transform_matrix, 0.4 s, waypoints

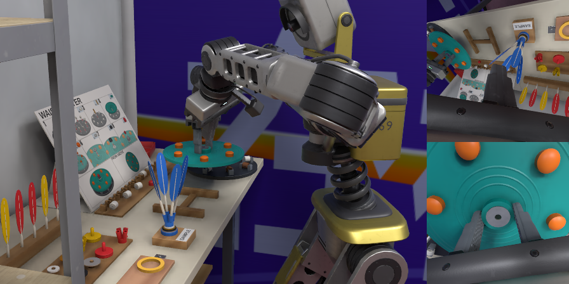R 279 -347 124, 0 0 -100, 67 75 0, 43. L 310 99 291, 6 -57 -82, 77 55 -33, 0. Base. Camera 416 1164 582, -10 -95 -28, -99 11 1
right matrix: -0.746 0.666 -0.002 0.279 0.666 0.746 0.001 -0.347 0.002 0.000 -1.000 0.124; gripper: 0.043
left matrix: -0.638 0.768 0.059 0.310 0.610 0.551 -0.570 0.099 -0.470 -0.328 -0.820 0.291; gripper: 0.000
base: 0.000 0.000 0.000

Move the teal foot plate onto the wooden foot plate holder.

right matrix: -0.747 0.665 0.000 0.325 0.665 0.747 0.005 -0.241 0.003 0.003 -1.000 0.088; gripper: 0.033
left matrix: -0.638 0.768 0.058 0.310 0.610 0.550 -0.571 0.099 -0.470 -0.328 -0.819 0.291
